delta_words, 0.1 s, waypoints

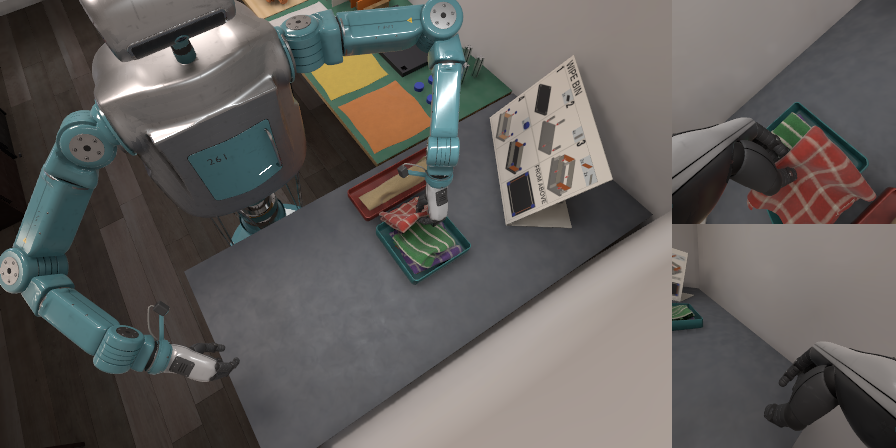R -286 859 96, 32 90 29, 80 -9 -59, 18, tips 15 24 125, 15 70 125, 6 44 74. L 189 898 466, -25 93 26, -41 -34 84, 0, tips 16 -41 123, 23 -55 125, 4 -57 125. Base. Camera 1781, -4 90 44, 100 5 0

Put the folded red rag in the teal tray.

R up 1 tipaway 0 open 1t500499500i500500500m500501499 L right 10 down 5 near 25t503479491i497516493m500507497 B501500500
